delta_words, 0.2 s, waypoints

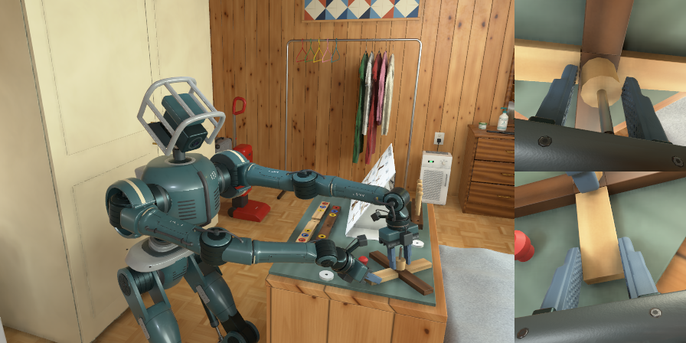R 340 673 1034, 76 57 33, 40 -1 -91, 35. L 436 652 1075, 13 99 -5, 94 -11 33, 44. Base. Camera 1544, 0 31 95, 100 1 0

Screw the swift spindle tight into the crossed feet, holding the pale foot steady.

R right 0 tipaway 0 close 35 L up 1 tipnear 2 ccw 14 tipleft 1 B500500500
